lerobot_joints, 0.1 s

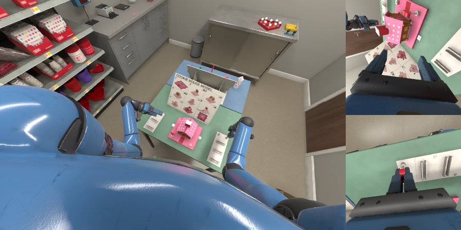R joints 11 13 78 0 -91 -91, 505 -302 70, -1 0 -100, -98 17 1, 11. L joints 33 4 96 54 -109 -18, 449 252 193, 22 -77 -60, 10 63 -77, 80. Torso joints 805. Base. Camera 93 21 913, 46 15 -87, 31 -95 0
{"right_j1.pos": 11.3, "right_j2.pos": 12.8, "right_j3.pos": 78.3, "right_j4.pos": -0.2, "right_j5.pos": -91.5, "right_j6.pos": -91.3, "right_grip.pos": 11, "left_j1.pos": 32.9, "left_j2.pos": 3.9, "left_j3.pos": 96.0, "left_j4.pos": 53.9, "left_j5.pos": -109.4, "left_j6.pos": -17.8, "left_grip.pos": 85, "t1.pos": 805.1, "forward.pos": 0.0, "left.pos": 0.0, "turn_left.pos": 0.0}

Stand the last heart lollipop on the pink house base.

{"right_j1.pos": 11.3, "right_j2.pos": 12.8, "right_j3.pos": 79.4, "right_j4.pos": -0.2, "right_j5.pos": -92.5, "right_j6.pos": -91.3, "right_grip.pos": 0, "left_j1.pos": 32.9, "left_j2.pos": 3.9, "left_j3.pos": 95.9, "left_j4.pos": 53.9, "left_j5.pos": -109.4, "left_j6.pos": -17.9, "left_grip.pos": 85, "t1.pos": 805.1, "forward.pos": 0.0, "left.pos": 0.0, "turn_left.pos": 0.0}
